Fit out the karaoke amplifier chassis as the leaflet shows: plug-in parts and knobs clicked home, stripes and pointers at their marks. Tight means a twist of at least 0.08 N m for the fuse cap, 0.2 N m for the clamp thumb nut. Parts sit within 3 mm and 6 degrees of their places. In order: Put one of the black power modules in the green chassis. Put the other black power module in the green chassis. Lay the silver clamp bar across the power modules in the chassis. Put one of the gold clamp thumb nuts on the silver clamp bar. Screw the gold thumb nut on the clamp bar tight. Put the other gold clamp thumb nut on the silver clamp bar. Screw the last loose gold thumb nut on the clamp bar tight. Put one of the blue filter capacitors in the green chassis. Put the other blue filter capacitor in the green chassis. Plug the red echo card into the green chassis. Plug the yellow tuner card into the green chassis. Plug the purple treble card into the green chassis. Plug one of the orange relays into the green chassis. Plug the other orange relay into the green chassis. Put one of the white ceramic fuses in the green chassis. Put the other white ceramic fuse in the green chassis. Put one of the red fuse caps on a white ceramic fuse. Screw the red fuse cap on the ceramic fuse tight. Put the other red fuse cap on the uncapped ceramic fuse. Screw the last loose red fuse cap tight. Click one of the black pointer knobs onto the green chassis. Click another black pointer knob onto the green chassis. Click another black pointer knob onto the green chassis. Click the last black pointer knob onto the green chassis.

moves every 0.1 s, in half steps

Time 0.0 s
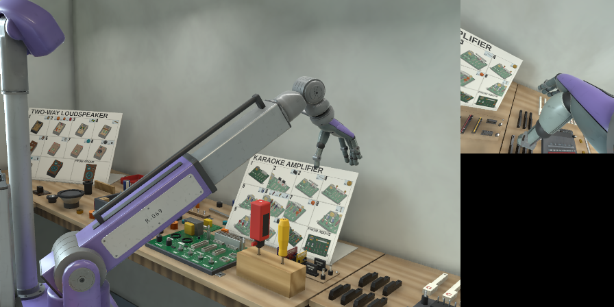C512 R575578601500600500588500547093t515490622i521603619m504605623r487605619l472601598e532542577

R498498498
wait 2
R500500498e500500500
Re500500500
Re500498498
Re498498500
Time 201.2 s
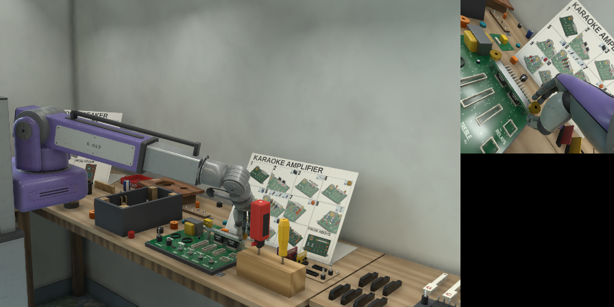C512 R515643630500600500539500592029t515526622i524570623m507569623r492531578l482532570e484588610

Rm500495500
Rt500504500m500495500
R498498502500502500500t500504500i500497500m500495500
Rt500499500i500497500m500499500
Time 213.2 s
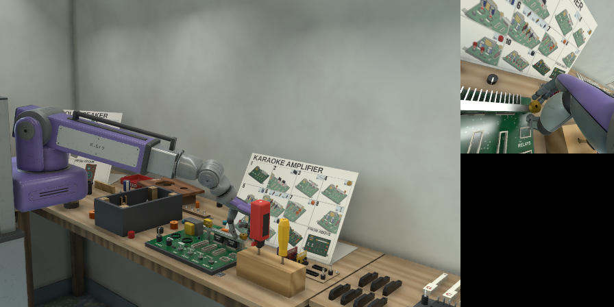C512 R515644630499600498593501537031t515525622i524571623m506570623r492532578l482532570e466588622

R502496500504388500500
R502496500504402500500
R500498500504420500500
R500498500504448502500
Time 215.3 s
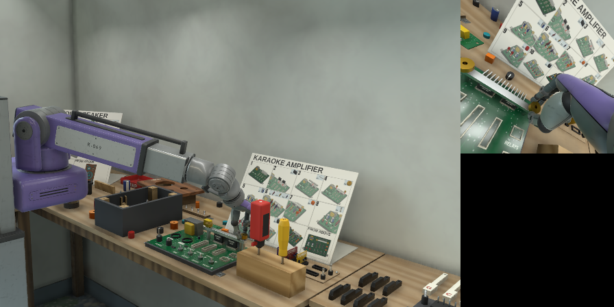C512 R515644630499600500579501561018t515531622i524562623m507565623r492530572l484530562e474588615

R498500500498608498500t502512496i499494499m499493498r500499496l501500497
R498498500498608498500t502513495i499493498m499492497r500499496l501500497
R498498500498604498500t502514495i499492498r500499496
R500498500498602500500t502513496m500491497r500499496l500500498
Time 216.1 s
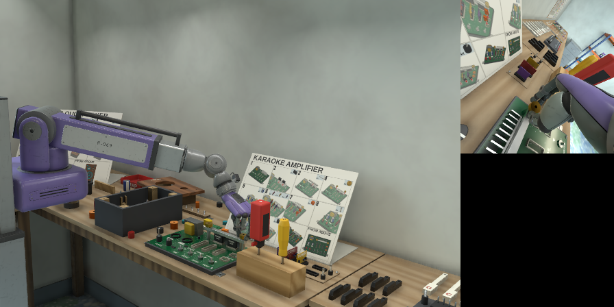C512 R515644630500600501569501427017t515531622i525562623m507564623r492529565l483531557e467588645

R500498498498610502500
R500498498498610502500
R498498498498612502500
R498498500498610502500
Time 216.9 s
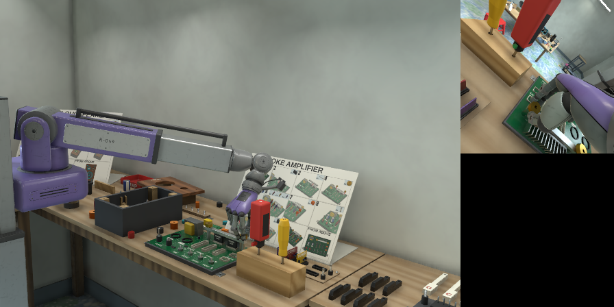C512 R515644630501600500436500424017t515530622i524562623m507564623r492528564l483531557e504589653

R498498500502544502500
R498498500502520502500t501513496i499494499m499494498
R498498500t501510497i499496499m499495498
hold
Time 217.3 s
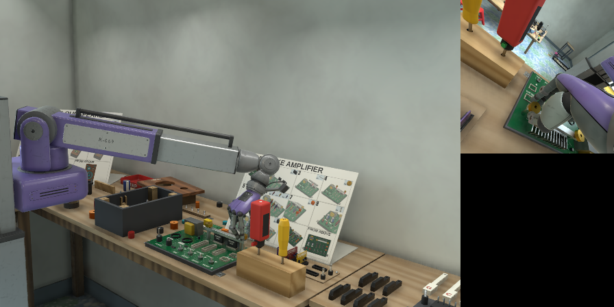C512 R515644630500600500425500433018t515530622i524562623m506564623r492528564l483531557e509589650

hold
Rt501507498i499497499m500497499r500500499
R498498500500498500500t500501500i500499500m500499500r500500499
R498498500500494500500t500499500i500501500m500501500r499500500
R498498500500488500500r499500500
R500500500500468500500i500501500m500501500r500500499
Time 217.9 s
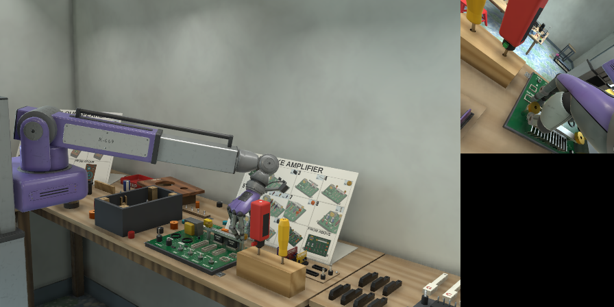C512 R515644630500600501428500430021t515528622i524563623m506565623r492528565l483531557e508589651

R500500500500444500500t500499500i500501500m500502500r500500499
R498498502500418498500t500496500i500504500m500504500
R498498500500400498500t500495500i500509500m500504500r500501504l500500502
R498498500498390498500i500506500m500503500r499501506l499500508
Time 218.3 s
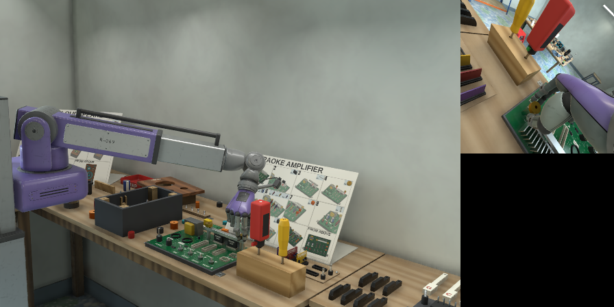C512 R515644630499600501472501404028t515525622i524567623m506568623r492529565l483531557e495589655

R498498500498388498500t500499500l500500506
R498496502500390498500t500501500r499502508l500501509
R498496500500390498500r500502507l500501505
R498498500500388498500r500501504l500501505
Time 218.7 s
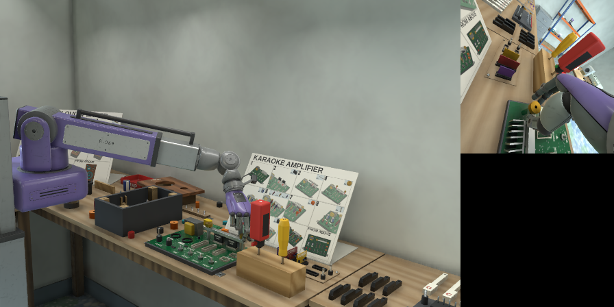C512 R515644630499600501537501407031t515524622i524571623m506570623r491530574l483531565e475588651

R498498500500388498500r500501502
R498498500502390496500l500501503
R498496498502394496500r500500501
R498496498502398496500l500501502
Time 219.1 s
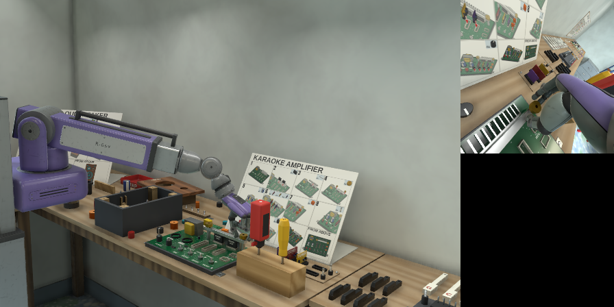C512 R515644630498600500594501467031t515525622i524571623m506570623r491532578l482532569e464588638

R500496498502400498500
R500498498502398498500
R500498498502392498500l500500501
R502498498502390498500
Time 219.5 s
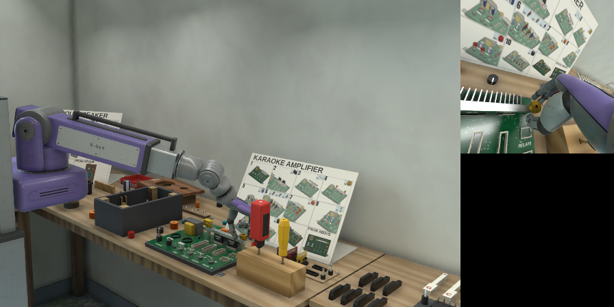C512 R515644630499600499593501537031t515525622i524571623m506570623r491531578l482532570e467588622

R502496498504388498500
R502496498504400500500
R500496498504418500500
R500498498502448500500
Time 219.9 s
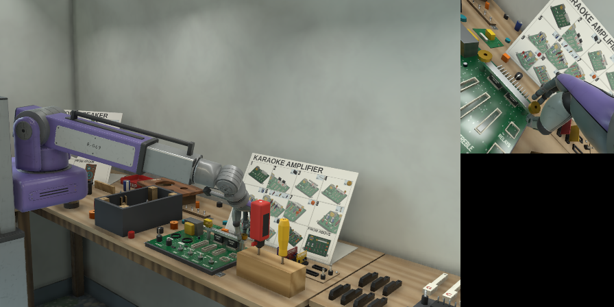C512 R515644630501600499548500588031t515525622i524571623m506570623r491531578l482532570e481589611

R500498500
hold
hold
Rt500501500i500498500m500499500
Rt500504500i500495500m500496500
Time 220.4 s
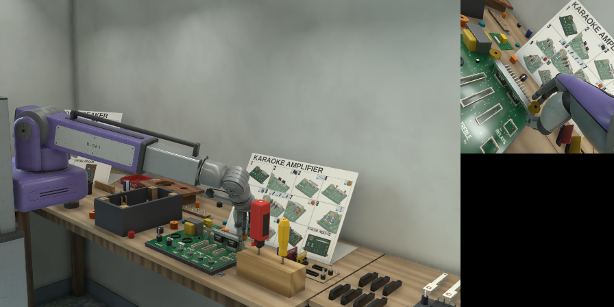C512 R515644630501600500540500592030t515525622i524570623m506570623r491531578l482532570e484589610

Rt500506500i500494500m500495500
Ri500493500m500495500
Rt500505500i499493499m500495500
Rt500500499i499498500m500495500
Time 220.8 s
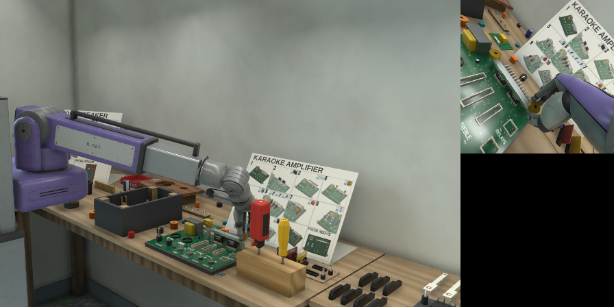C512 R515644630500600500540500592021t515529622i524565623m506565623r491531578l482532570e484589610

R498500500500502500500t500503498i499497499m500498499
R498500500500506500500t501510497i499494499m500497498r500499497l501500498
R498498500500514500500t501515495i499492498m500495497r500499496l501499496
R500498500500536500500t501512497i499493499m500495498r500499496l502499496
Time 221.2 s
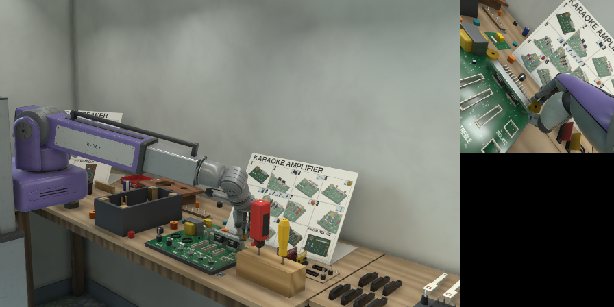C512 R515644630500600500546500589018t514530622i524564623m506564623r492531576l482532567e482589610

R500498500500560500500t502510497r500499496l502499496
R498498502500586500500r500499496l502500496
R498500502498602500500t502511497m500495498r500499496l501499496
R498500500498610500500t502513496i499493498m500494498r500499496l501499496
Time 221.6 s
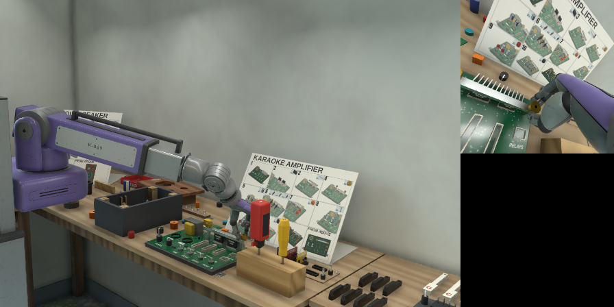C512 R515644630499600500588501547018t514530622i524563623m506563623r492529572l484531562e470588617

R498498500498608500500t503515495i499492498m500493497r500499496l500499496
R500498500498606498500i498491498r500499496
R500498500498602498500r500499496
R500498502498602498500r500499496l500501499
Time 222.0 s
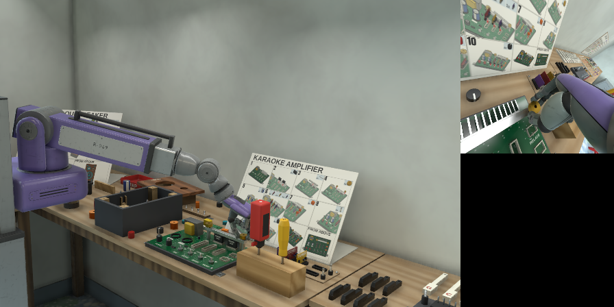C512 R515644630499600501597501476018t515531622i524564623m506563622r492528568l484530559e463588633

R500500500498602500500r500500496l500501499
R500500500496606500500
R500498500496610502500
R500498500498610502500
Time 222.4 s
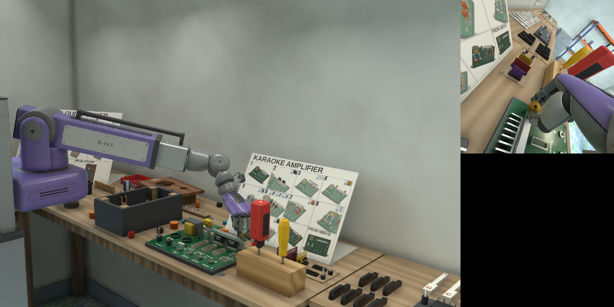C512 R515644630500600501556501417018t515531622i524564623m506563622r492528566l483531557e470588648

R500498498498610502500
R500498498498612502500
R500498498498612502500t503515495i499491498r500501498l501500500
R500498498500610504500
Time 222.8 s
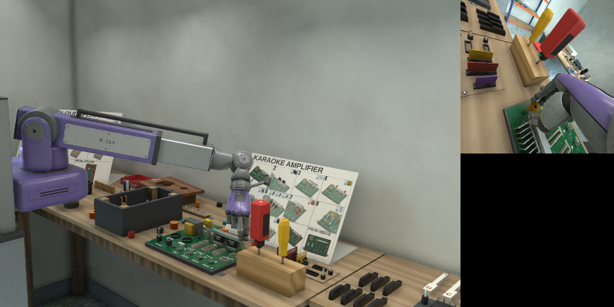C512 R515644630501600501492501400018t515530622i524563623m506563622r492528565l483531557e488589655

R500498498500610504500
R500498498500596504500
R500498498500578504500
R500498498500548502500
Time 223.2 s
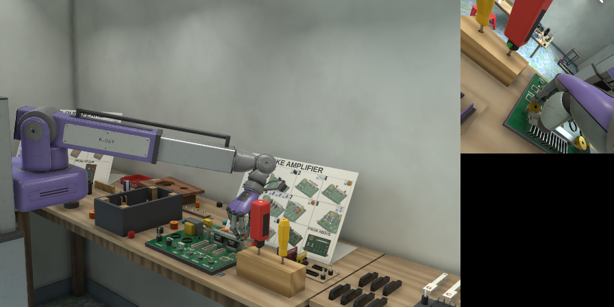C512 R515644630501600500429500429018t514530622i524563623m506563622r492529565l484531556e506589652

R500498498500522502500
Rt505515495r499500498
hold
hold
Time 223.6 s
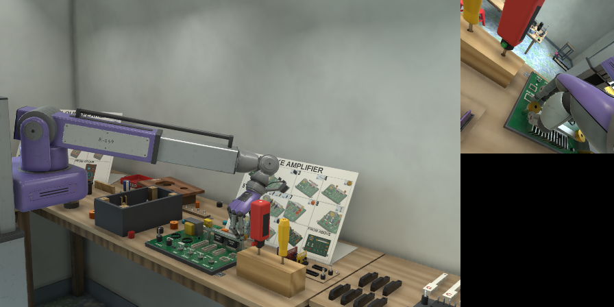C512 R515644630501600500426500433018t515530622i524563623m506563622r492529565l483531556e508589650

Rt503510497i499494499m499496499r500500499
R498498500502498502500t500502500i500499500m500499500r501500500
R498498500502494502500t500499500i500501500m500501500r501500500
R498498500500488500500r499500500
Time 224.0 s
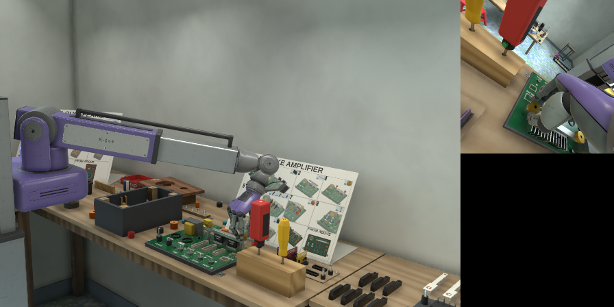C512 R515644630500600500427500432020t514529622i524564623m506564623r493529565l484531556e508589650

R498498500500468500500t500500499i500501500m500501499r499500500
R498500500500444500500t500499500i500501500m500501500
R498500500500418500500t500497500i500504500m500504500
R500498500500400498500t500496500i500506500m500506501r500500503l500500502
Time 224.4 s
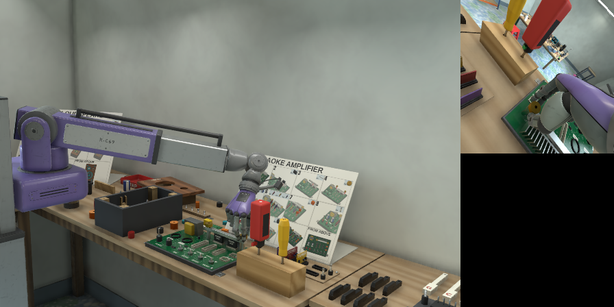C512 R515644630499600501463500407025t514527622i524567623m506567622r492528566l484531557e500589654

R498496500500392498500r500501506l499500508
R498496500498390498500t501499500i499502499m500502500l499500506
R498498500498388498500l499501509
R498498500500388498500r499501503
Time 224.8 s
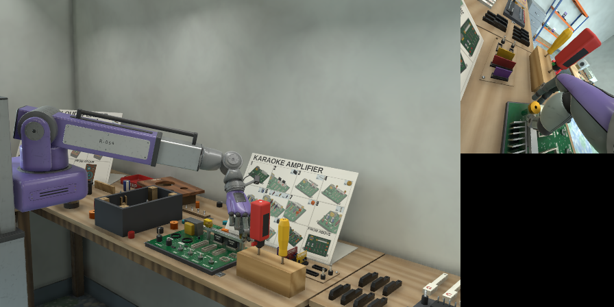C512 R515644630499600500538500407030t515525622i524570623m506570623r492529572l482531565e480589654

R498498500500388498500r499501503l500501506
R498498500500390498500r499501503
R498498500500392498500r500501503
R498498500502396498500l500501502
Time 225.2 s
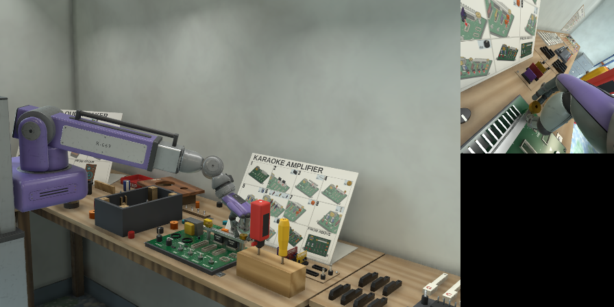C512 R515644630499600499591501459030t515525622i523570623m506570623r491531577l482532569e465588642

R498498498502400498500
R498498498502400498500r500500501
R500498498502396498500
R500498498504392498500
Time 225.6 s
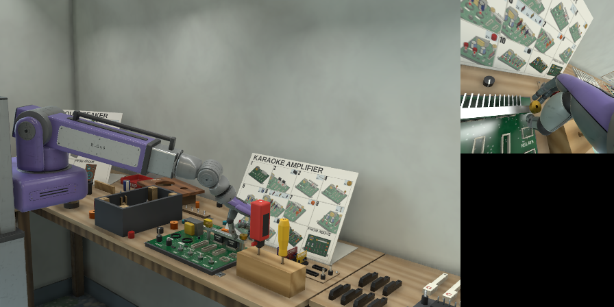C512 R515644630499600498598501519030t515525622i523570623m506570623r491531578l481532570e465588626

R502496498504388498500
R502496498504388500500
R502496500504402500500
R500498500504420500500
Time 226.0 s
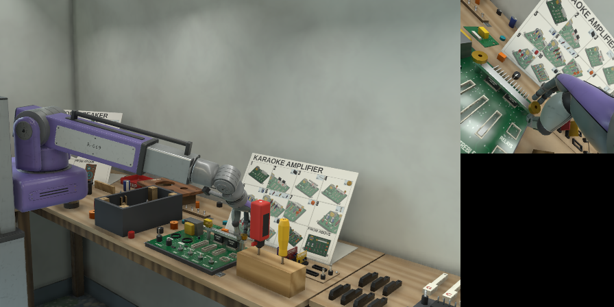C512 R515644630500600499560501580030t515525622i523570623m506570623r491531578l481532570e478589613

R498498500502448500500
R500498500502476502500
hold
R500498500
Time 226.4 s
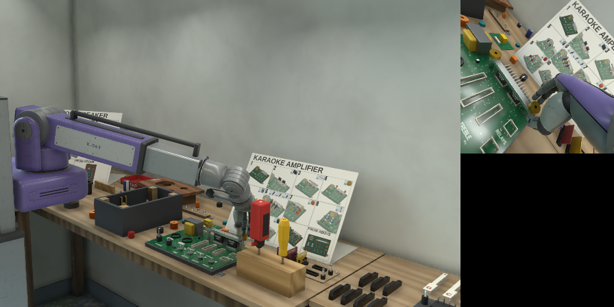C512 R515644630500600500540500592030t515525622i523570623m506570623r491531578l481532570e484589610

R498498500500500500500
Rt500502500i500501500m500499500
Rt500505500i500498500m500496500
hold
Rt500504500m500496500
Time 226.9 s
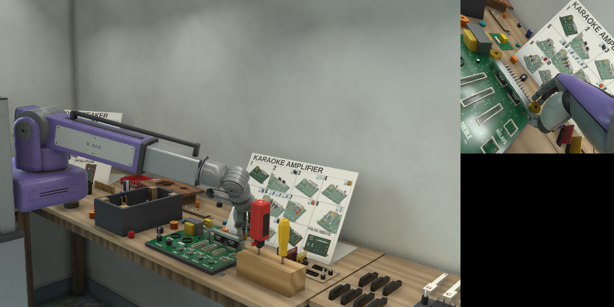C512 R515644630500600500539500592023t515529622i523568623m506566623r491531578l481532570e484589610

Rt500504500i500498500m500496500
R500500502500502500500t500501500i500498500m500496500
R500500500500504500500t500499500i500498500m500501500
R500500500500506500500i500498501
R498500500500514500500i500498501
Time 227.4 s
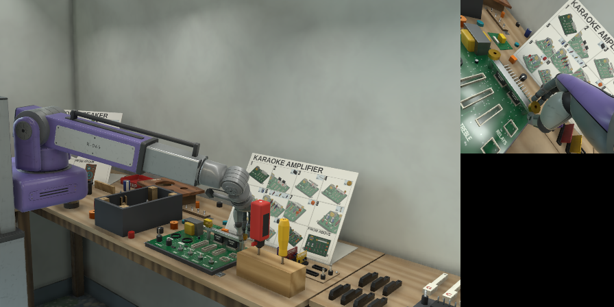C512 R515644630500600500541500591022t515529622i523566623m506566623r491531578l481532570e483589610

R498498502500538500500i500496500
R498498502500564500500i500493499
R498498502500586500500t500502500i500498500m500499500
R500500500498602500500t500508498i499496499m500496499r500500498l501500499
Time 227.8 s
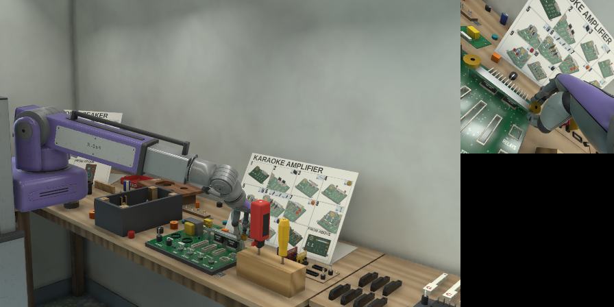C512 R515644630499600500567500574022t515528622i524563623m506567623r491531578l481532570e474589615

R500498498498610500500t501514496i499494499m500494498r500499496l502499496
R500498500498610498500t502516495i498491498m500493498
R500498500498606498500r500499496l502499496
R500498500498602498500t503514495i498489497m500493497r500499496l502500496
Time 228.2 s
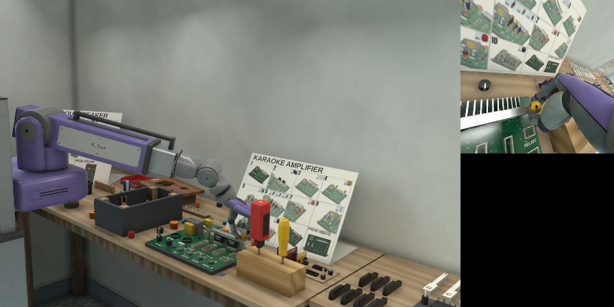C512 R515644630499600501600501500018t514531622i524564623m506565623r492530575l483531566e464588629

R500498500498602498500r500499496l501499496
R500498500496602500500r500499496l501499496
R500498498496606500500r500499496l500499496
R500498498496610500500i498490498r500499496
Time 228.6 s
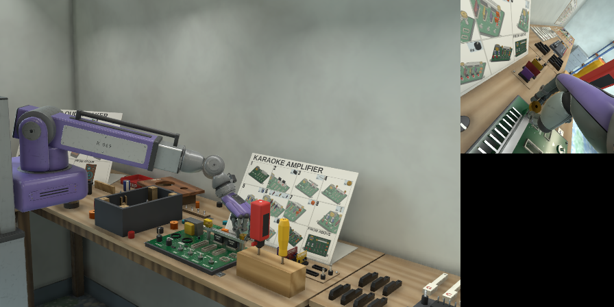C512 R515644630499600501582501442018t515531622i524563623m507565622r492529571l484530561e467588645

R500496498496612500500t503514495m499493498r500499496l500500498
R500496498498610502500r500499496l500501498
R500498498498610502500
R498498498500610502500
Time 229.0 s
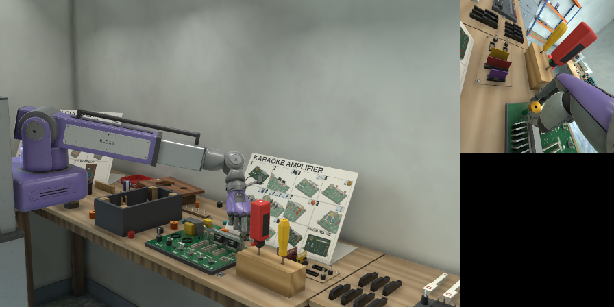C512 R515644630501600501518501402018t515530622i524562623m506564622r492528567l483530558e484589655

R498498498500610502500t503516495r500501497
R498498498500608502500
R498496500500594502500
R498496500500574502500
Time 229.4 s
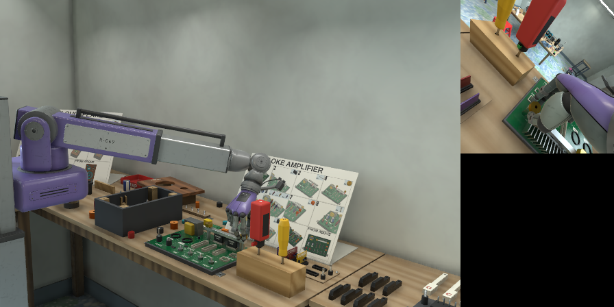C512 R515644630501600500446500416018t515530622i524562623m506563622r492528565l483531557e504589653

R498496500500544502500
R498496500500518502500
Rt502512496i499494499m500497499r500500498l501500500
hold
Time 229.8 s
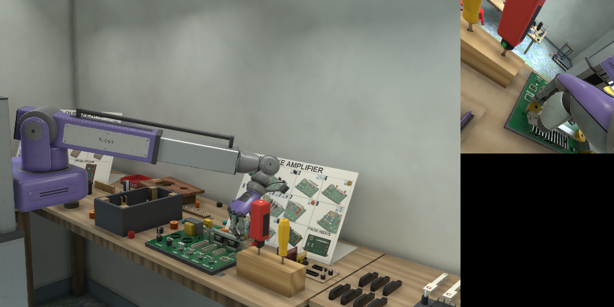C512 R515644630500600500425500434018t515530622i524562623m506564622r492529565l483531557e509590650

Rt502514495i499493498m500496498
Rt501509498i499496499m500498499r500500499
R498498500t500501500i500499500m500499500r499500500l500500501
R498498500500498500500t500499500i499500500m499500500r500500501
R498498500500494500500m500501500
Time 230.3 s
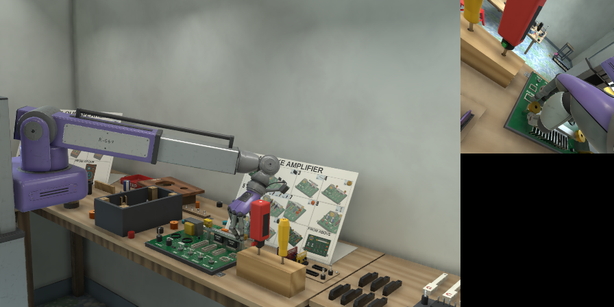C512 R515644630500600500426500433021t515528622i524564623m506565623r492528565l483531557e509590650

R498498500500482500500t500499500i500501500
R498498500500460500500i500501500m500502500r500500499
R498498500500436498500t500496500i500504500m500504500
R498498500500414498500i500507500m500504500r499500503l500500502
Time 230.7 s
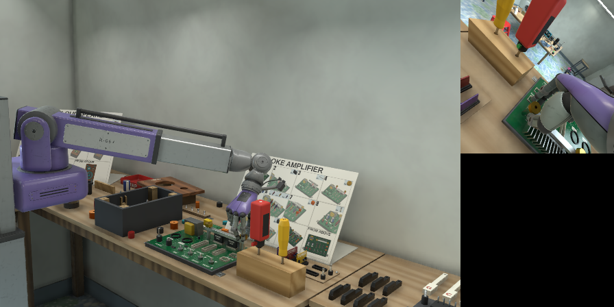C512 R515644630500600500445500416024t515527622i524565623m506567623r493528565l483531557e503589654

R498498500500398500500t500498500i500506500r499502506l500500509
R500498502500390500500i500503499r499502508l500500507
R500498502500386498500i500500499m500501500r500501505l499501509
R498498500500388498500r500501503
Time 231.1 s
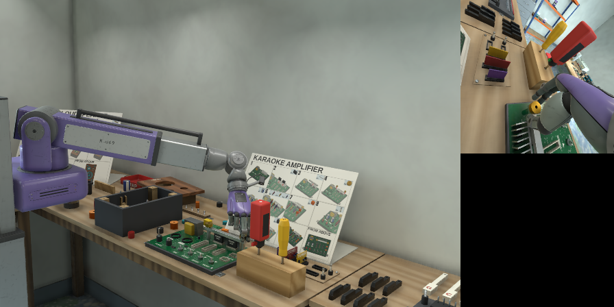C512 R516644630499600500525501403031t515525622i524570623m506570623r492530573l482531566e484589655

R496498500500388498500r500501503l500501505
R498498500500388498500r500501503
R498498500502390496500r499501503l500501502
R498498498502394496500l500501502
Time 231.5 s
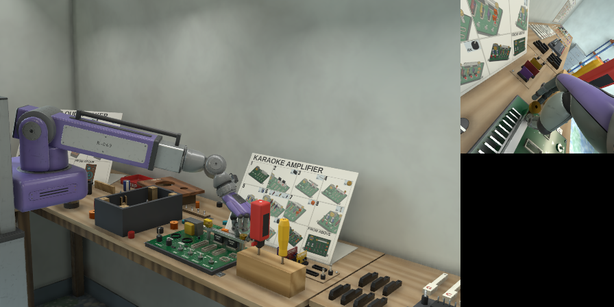C512 R515644631498600500585501448030t515525622i524570623m506570623r491531577l482532570e467588644

R498498498502398496500
R500498498502400498500
R500498498502398498500
R500498498502394498500
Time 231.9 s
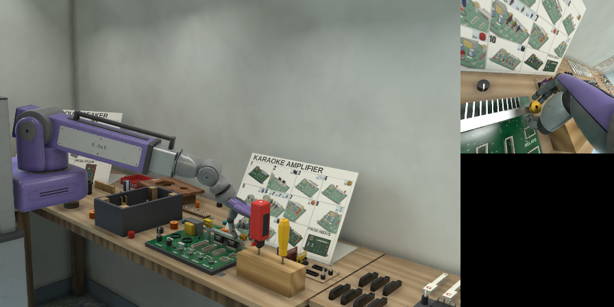C512 R515644630499600499599502516030t515525622i524570623m506570623r491532578l481532570e464588629

R500498498502390498500
R502498498504390498500
R502496498504390498500
R502496498504406500500
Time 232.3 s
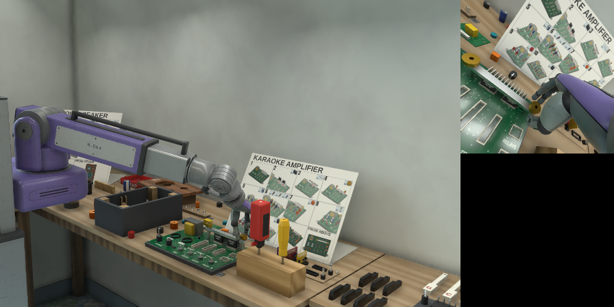C512 R515644630500600499568501573030t515525622i524570623m506570623r491532578l481532570e475589614

R500498498502428500500
R500498500502456502500
hold
R500498500
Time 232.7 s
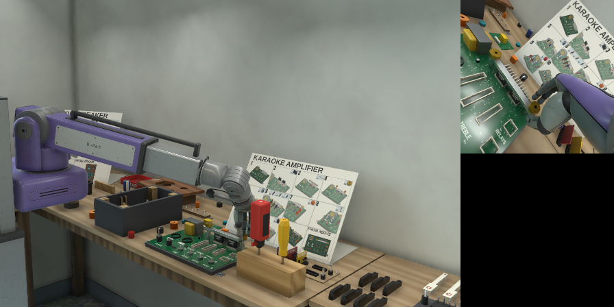C512 R515644630500600500539500592030t515525622i524570623m506570623r491532578l481532570e484589610

hold
hold
Rt500504499i500498500m500497500
Rt500506499i500497500m500495500
Rt500505500i500497500
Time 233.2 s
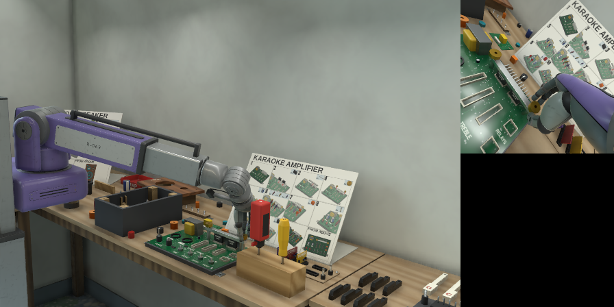C512 R515644630500600500540500592024t515529622i524568623m506567623r491532578l481532570e484589610

Rt500504500i500497500m500495500
R498500502500502500500t500499500i500497500m500495500
Ri500496500m501500500
R498500500500506500500i500496500m500501500
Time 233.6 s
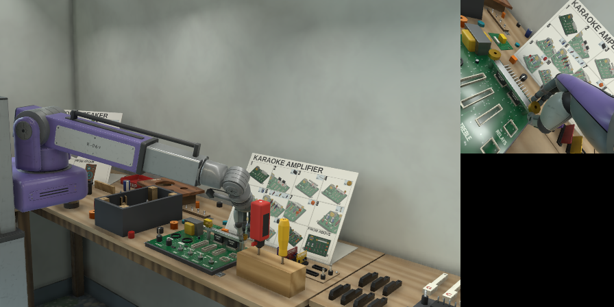C512 R515644630500600500541500591022t515528622i524564623m506565623r491532578l481532570e484589610

R498498500500514500500i500496500
R498498500500536500500t501506499i499498500m500496499
R500500500500560500500t502515495i498493498m500490496r501499496l501499497
R500500500498584498500m500491497l502499496
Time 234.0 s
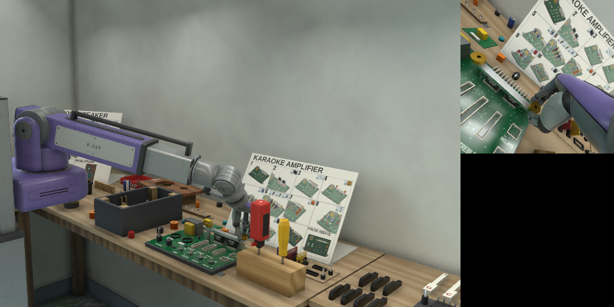C512 R515644630499600500566500575018t515530621i524563623m506564623r491531577l482532569e478589612

R500500500498600498500t502516495i499491498m499491497r500499496
R498498500498608498500t501518493i499490497m499490496r500499496l502500496
R500498500498608500500t502521492i498488497m499489496r500499496l502500496
R500498500498606500500t502523490i497487496m500487494r500499496l501500496
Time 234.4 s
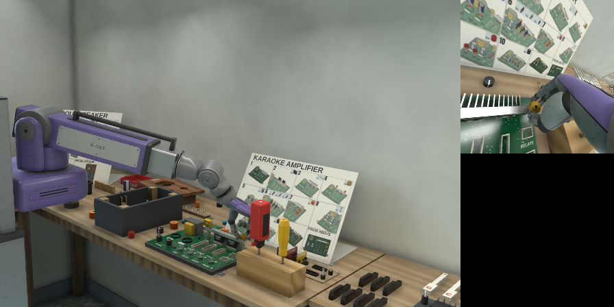C512 R515644630499600500599501511017t515531621i524563623m505563623r492530572l483531563e465588625

R500498500498602498500t503527488i497484495m500485493r500499496l501499496
R500498500498602498500r500499496l500499496
R500498500498604500500r500499496
R500498500498606500500i497485495r500499496l500500498
